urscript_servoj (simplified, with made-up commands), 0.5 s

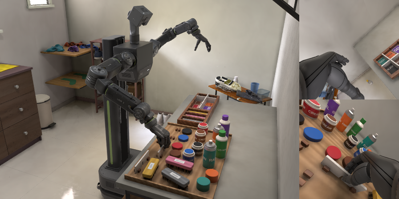R joints 40 92 -65 91 92 -25 -1, 461 -539 45, 5 0 -100, 100 -1 5, 7, tips 13 30 105, 20 50 106, 5 50 105, -8 34 55, -18 33 50. L joints 162 79 -131 122 92 -81 40, 429 331 345, 0 0 -100, -100 0 0, 81, tips 13 10 103, 18 -89 104, 3 -90 105, -11 -90 102, -24 -88 86. Torso joints 683. Base. Camera 841 -1594 734, -37 85 -37, 92 39 0
right: servoj([0.6896, 1.6084, -1.1276, 1.5925, 1.6074, -0.4306, -0.0189])
right: rq_move(232)
right: set_thumb([0.013, 0.030, 0.105])
right: set_index([0.020, 0.050, 0.106])
right: set_middle([0.005, 0.050, 0.105])
right: set_ring([-0.008, 0.034, 0.055])
right: set_little([-0.018, 0.033, 0.050])
left: servoj([2.8269, 1.3772, -2.2869, 2.1216, 1.6057, -1.4162, 0.7017])
left: rq_move(0)
left: set_thumb([0.013, 0.010, 0.103])
left: set_index([0.018, -0.089, 0.104])
left: set_middle([0.003, -0.090, 0.105])
left: set_ring([-0.011, -0.090, 0.102])
left: set_little([-0.024, -0.088, 0.086])
set_torso([0.683])
set_base([0.000, 0.000, 0.0000])

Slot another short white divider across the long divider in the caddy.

right: servoj([0.6884, 1.6057, -1.1285, 1.5886, 1.6079, -0.4291, -0.0207])
right: rq_move(255)
right: set_thumb([0.014, 0.045, 0.100])
right: set_index([0.019, 0.041, 0.103])
right: set_middle([0.005, 0.043, 0.103])
right: set_ring([-0.008, 0.034, 0.053])
right: set_little([-0.018, 0.033, 0.048])
left: servoj([2.8264, 1.3763, -2.2870, 2.1210, 1.6059, -1.4156, 0.7018])
set_base([0.000, 0.000, 0.0001])
